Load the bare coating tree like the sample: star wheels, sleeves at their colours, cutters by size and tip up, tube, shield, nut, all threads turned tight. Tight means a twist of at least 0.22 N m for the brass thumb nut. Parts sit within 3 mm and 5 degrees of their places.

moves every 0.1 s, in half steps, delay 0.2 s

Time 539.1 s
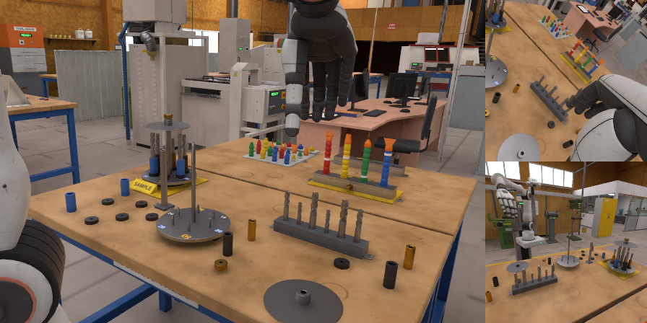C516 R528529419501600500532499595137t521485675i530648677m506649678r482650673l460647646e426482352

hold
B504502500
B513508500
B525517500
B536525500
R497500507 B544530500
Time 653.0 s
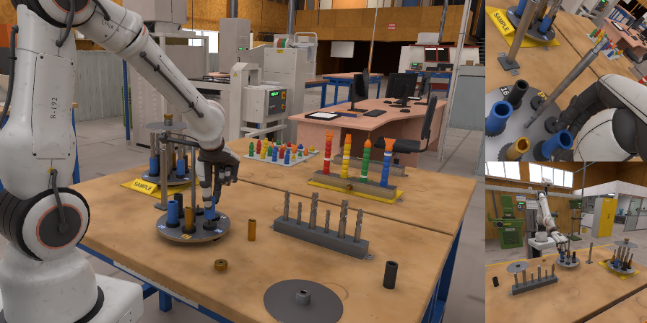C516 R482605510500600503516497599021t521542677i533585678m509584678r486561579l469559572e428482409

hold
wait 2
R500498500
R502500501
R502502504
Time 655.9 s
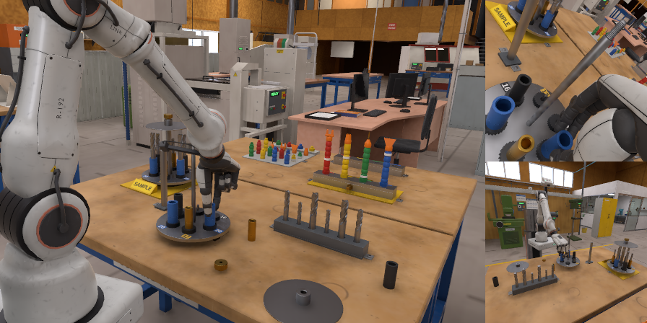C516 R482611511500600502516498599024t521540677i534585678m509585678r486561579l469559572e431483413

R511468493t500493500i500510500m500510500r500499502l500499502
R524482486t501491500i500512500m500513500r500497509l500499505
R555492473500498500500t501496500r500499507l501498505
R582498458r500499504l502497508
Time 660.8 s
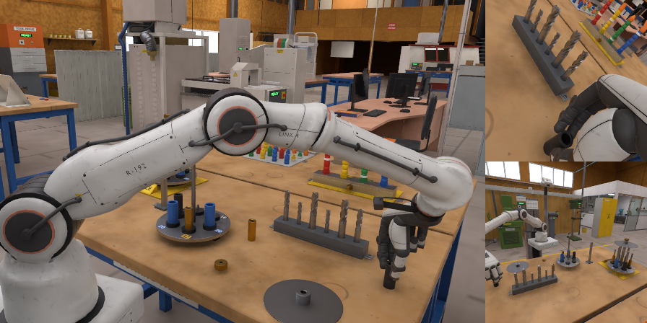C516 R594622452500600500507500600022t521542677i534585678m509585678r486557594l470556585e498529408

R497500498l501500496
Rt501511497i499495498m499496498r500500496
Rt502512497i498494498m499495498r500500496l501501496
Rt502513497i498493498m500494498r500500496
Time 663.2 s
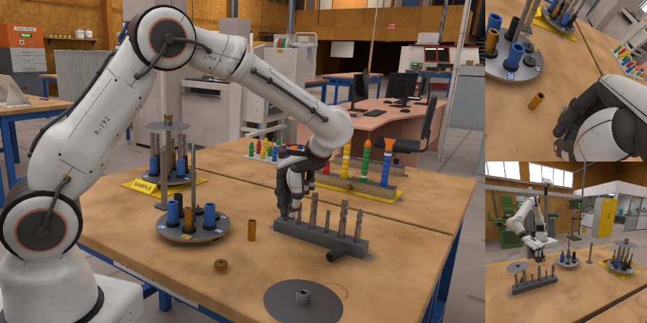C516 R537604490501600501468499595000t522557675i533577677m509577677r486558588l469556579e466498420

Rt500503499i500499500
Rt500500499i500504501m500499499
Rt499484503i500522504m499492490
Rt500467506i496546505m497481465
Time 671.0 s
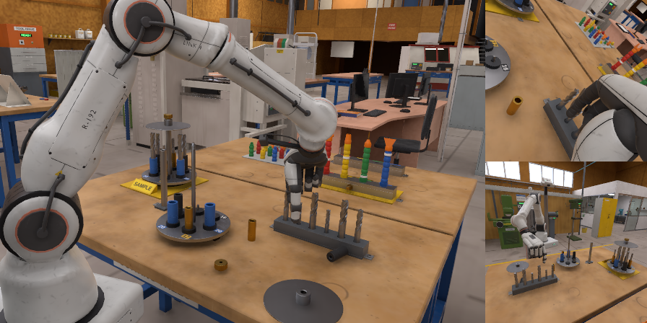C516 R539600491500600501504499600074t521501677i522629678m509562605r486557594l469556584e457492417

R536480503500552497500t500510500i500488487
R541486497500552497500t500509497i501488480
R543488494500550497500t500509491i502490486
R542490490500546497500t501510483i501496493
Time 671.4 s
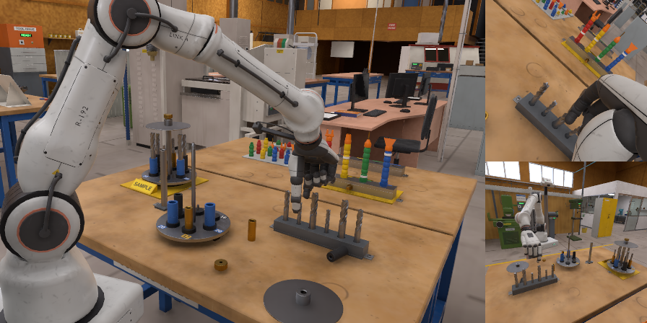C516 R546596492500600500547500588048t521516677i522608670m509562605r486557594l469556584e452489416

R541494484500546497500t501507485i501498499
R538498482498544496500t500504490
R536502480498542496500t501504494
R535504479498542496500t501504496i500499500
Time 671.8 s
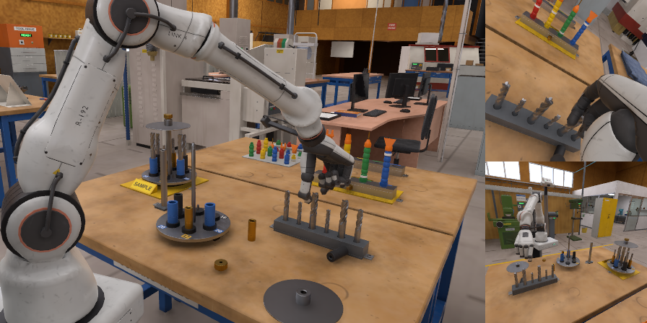C516 R555594491500600501572500569031t523528664i524599657m509562605r486557594l469556584e451489417

R532508479498544499500
R529510483498544499500t500499501i500499499
R524518483497546498500t499502501i500495499m500500498r500500498l501500499
R520522485497550498500t500502500i499500500m500499500r500499500l501500500
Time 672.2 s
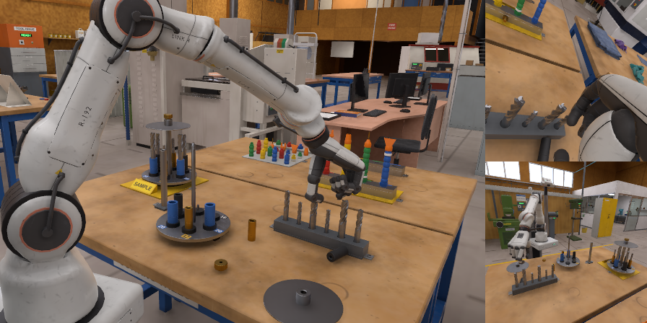C516 R562595487500600501591499542026t524533655i524598657m509562605r486557594l469556584e453490419

R516528487497552498500m500500501r500500501
R512534489497552498500r500500501l500500501
R506540492498554496500i500501500
R502544494497554498500
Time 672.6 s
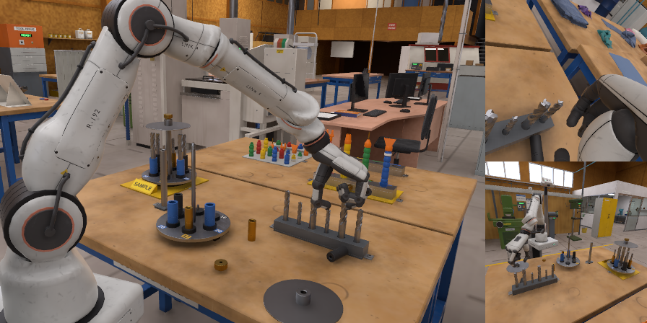C516 R568601483500600501600500502023t523535655i524597656m509562605r486557594l470555584e456494424

R498548496497554498500
R497554498498554499500
R497556498498552499500
R494558498498552499500
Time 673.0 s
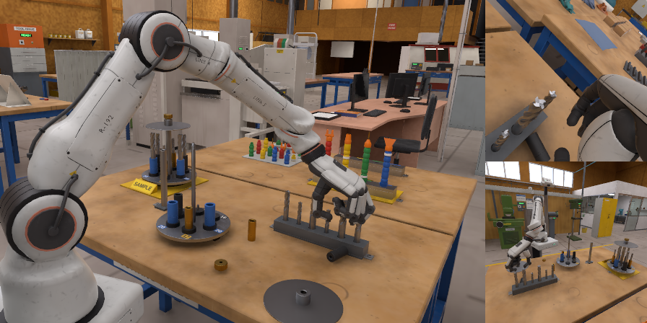C516 R569609482501600501595500467024t524535655i524598656m509562606r486557594l470556585e462500432

R494552498498548499500
R494542498499536502500
R494526498499522502500
R496510499500510500500
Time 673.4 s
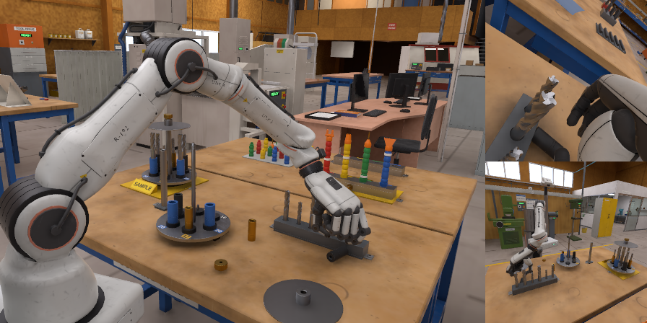C516 R568623482501600500572499430024t524535655i524598656m509562606r486557594l470556585e469511442

hold
hold
hold
hold
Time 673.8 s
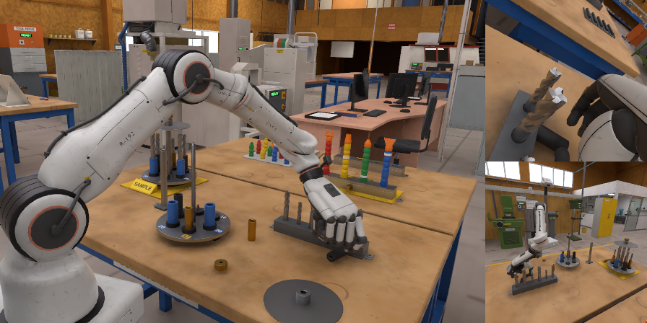C516 R567627482501600500563499423024t524535655i524598656m509562606r486557594l470556585e472515444

R501496498
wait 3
R498500499
R498502499
R496506499
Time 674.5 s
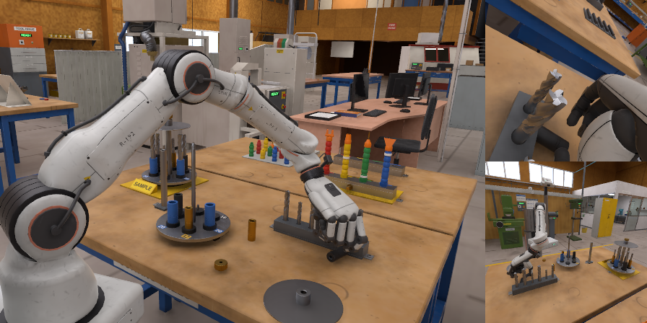C516 R568627482501600500564500423024t524535655i524598656m509562606r486557594l470556585e472515444

R496508499500498500500
R497508500
R498508499
R498508499
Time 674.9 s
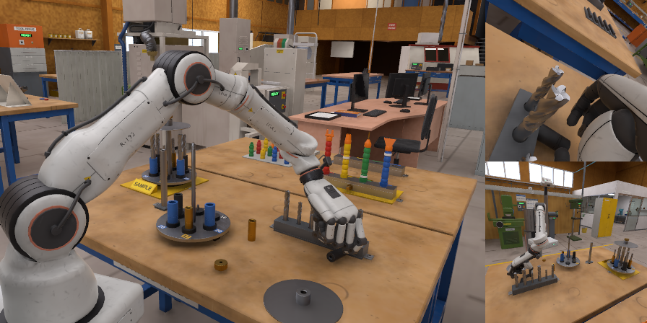C516 R567628482501600500564500423024t524535655i524598656m509562606r486557594l470556585e472515444

R498508499
R498508499
R498508499
R498508499
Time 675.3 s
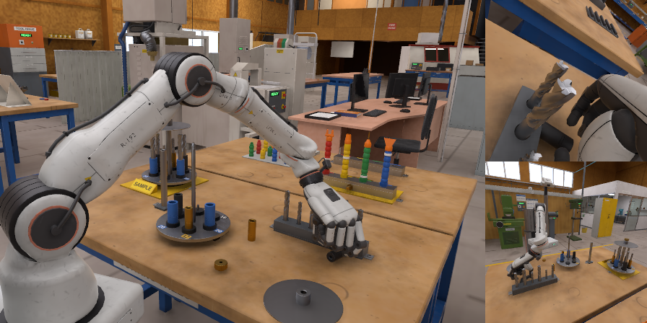C516 R567630482501600500564500424024t524535655i524598656m509562606r486557594l470556585e472516445

R498508499
R498506499
R498508499
R498508499
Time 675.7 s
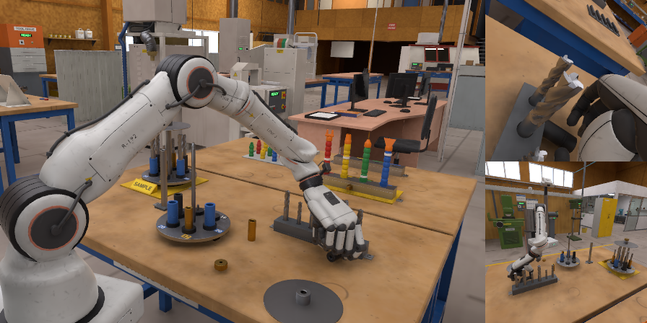C516 R567633482501600500564500424024t524535655i524598656m509562606r486557594l470556585e473517445

R498508499
R498508499
R498508499
R498506499
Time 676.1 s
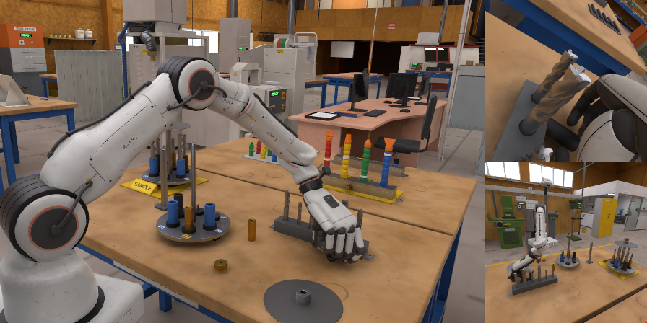C516 R567635482501600500564500424024t524535655i524598656m509562606r486557594l470556585e474518446

R498502499
R498498499
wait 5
Rt500502500i500499501
Rt501505500i501495501
hold
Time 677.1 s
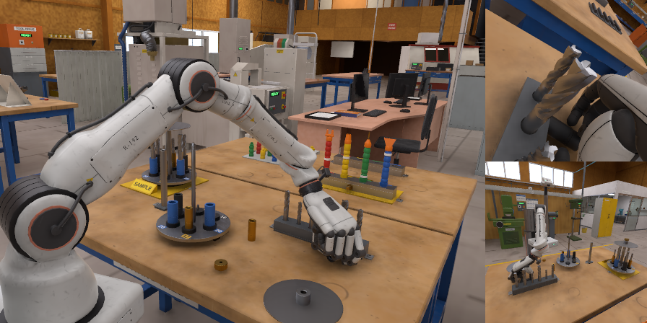C516 R568636482501600500564499424023t524536655i524598656m509562606r486557594l470556585e474519446

Rt500504500i500495500
Ri500494500
hold
Rt500502500i500495500
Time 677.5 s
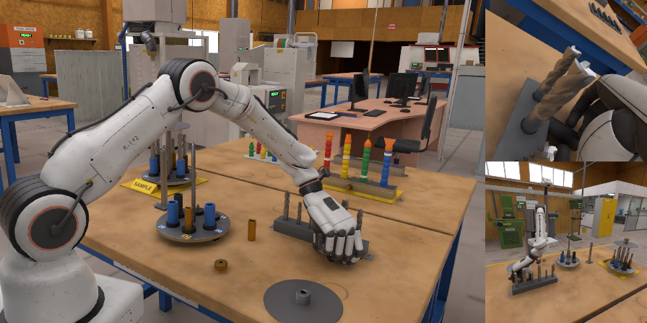C516 R568636482501600500564499424016t524540655i525593657m509562606r486557594l470556585e474519446

Rt500503500i500495500
Ri501495500
Rt500500499i500498499
Rt501503498i501496498m500500497r500500497l500500498
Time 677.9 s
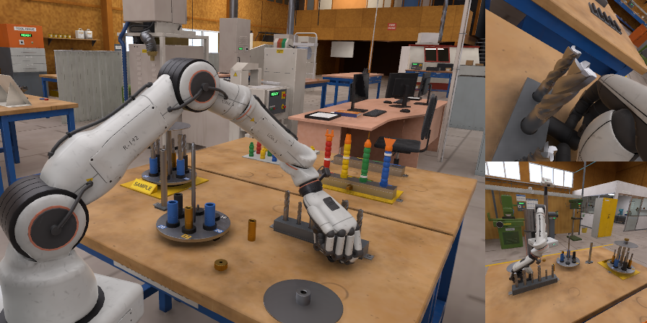C516 R568636482501600500564499424012t524542655i525588657m509562605r486557594l470556585e474519446

Rt501506497i501494497m500499495r500500496l501501496
Rr500500496
Rt501507498i501493498m500500495r500500496l501501496
R498500499m500500495r500500496l501501497
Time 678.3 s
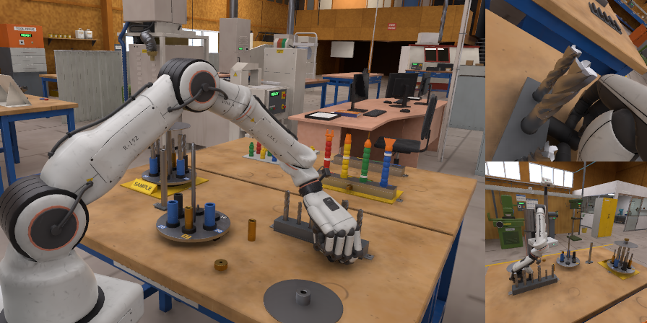C516 R568636482501600500564499424010t524543654i525586656m509561602r486557591l470556582e474519446

Rm500500496r500501496l501501497
Rm500500496r500501496l500501497
Rm500500496r500501496l500500497
Rm500500496r500501496l500501497
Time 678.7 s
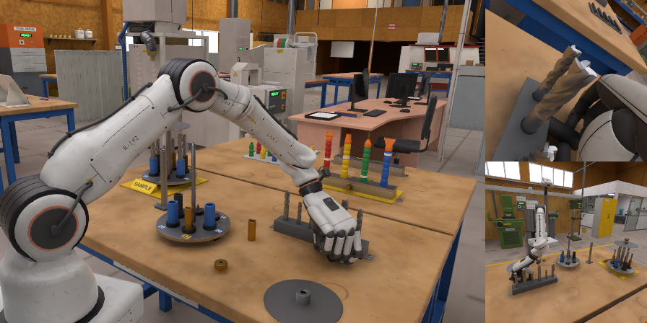C516 R568636482501600500564499424010t524543655i525586656m509561596r486557587l470557578e474519446

Rm500501496r499501496l500501497
hold
Rm500502498r499502498l500501498
hold
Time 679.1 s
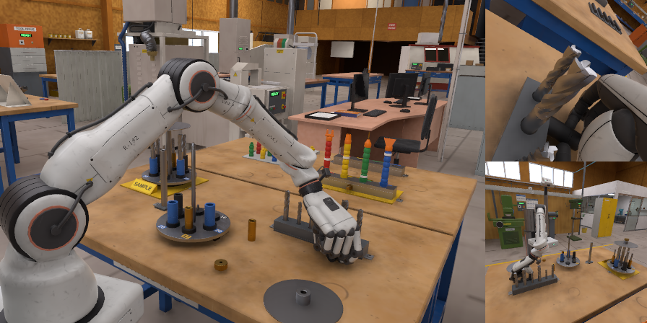C516 R568636482501600500564499424010t524543655i525586656m509562591r486559581l469559573e474519446

hold
R490498497
R481496492
R474496487
R474496484
R471496485
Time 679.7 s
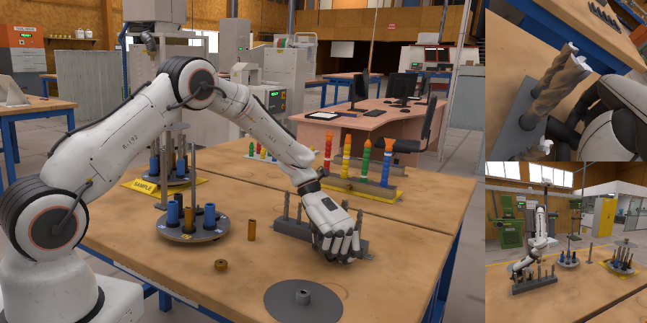C516 R566636481501600500564499424011t525543655i525586657m509564589r485560580l469560572e473517446

R471498485
R473498486
R478500490
R487500494
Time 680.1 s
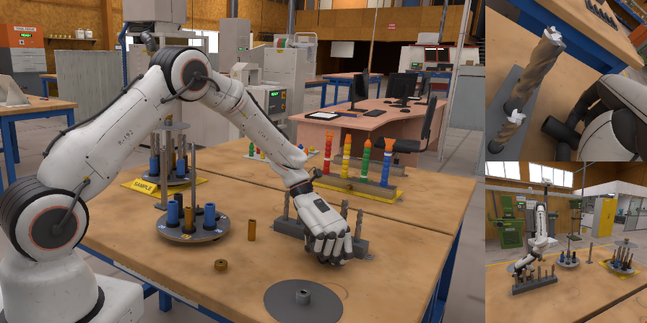C516 R560636478501600500565499424011t525543655i525586657m509564589r485560580l469560572e470513444

hold
R497500498
hold
Rt501505498i501495498
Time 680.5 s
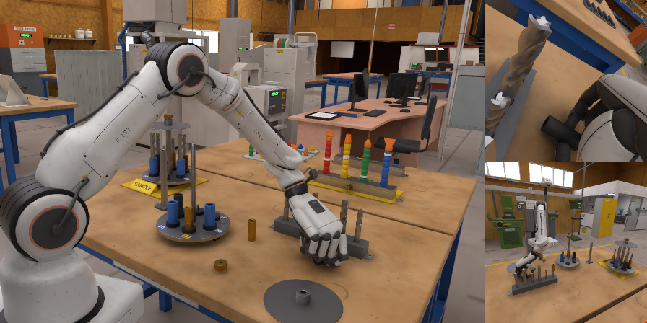C516 R557636477501600500564499424011t525543655i525586657m509564589r485560580l469560572e468511443

Rt500502499i500498499
Rt500499500i500501500
Rt500499500
Rt500498500i500502500
Rt500498500i500503500
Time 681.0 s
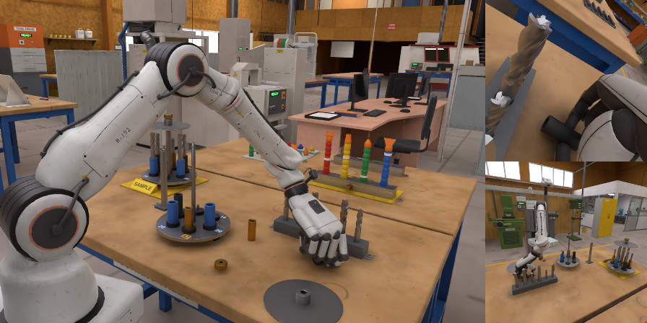C516 R557636477501600500564499424013t525541655i525586656m509564589r485560580l469560572e469511443

Rt500495500i499508500m500499502r500499502l500499502
Rt499490501i498513500m500499508r501496504
Rt499490501i498512500m500499508r500498508l501497507
Rt498492501i498509501m500500509l501499504
Rt499496500m500500508r500500504l501498507
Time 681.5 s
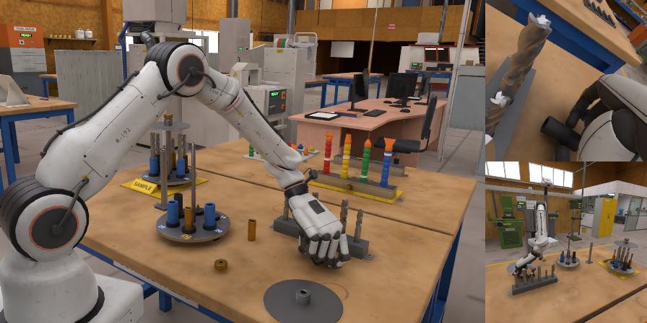C516 R557636477501600500564500424021t524536655i524595656m509563592r486558582l468559574e469511443

R498496499t500501500i499502503m500500507r500500507l501499507
R498492499t501506499i500498502m500500502r500500504l501499504
R498482499t501509498i501494500m500500496r500501498l501501498
R498472499t500509498i501492497r500500496
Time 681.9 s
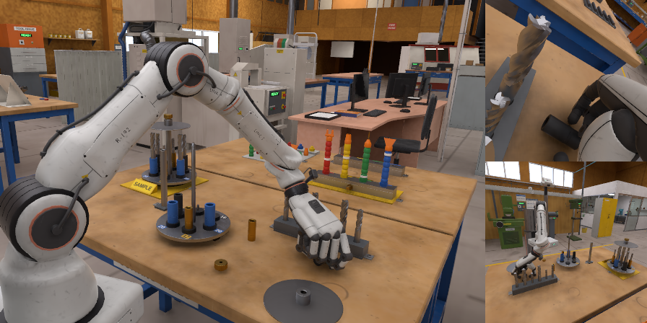C516 R557636477501600500564500424031t523530655i523602657m509562604r486557590l470556582e468511443

R498464499t500506499m500500495r500500496l501501496
R498466499t500497501i500501500m500500505r500500503l500500502
R498478499r500500506
Rm500500505
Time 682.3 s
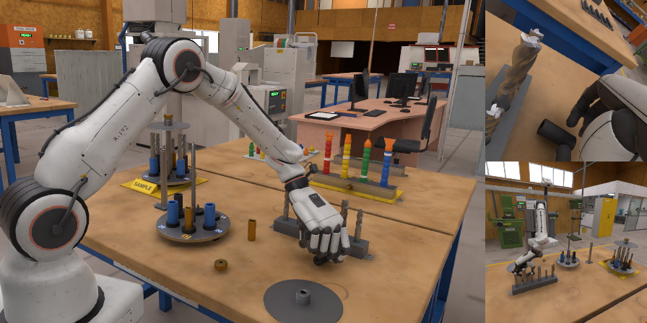C516 R557631477501600500564500424017t524540653i524595655m509562600r486557588l470557580e467509442

R498498499l500499502
hold
R498494499
R500476500499498502500
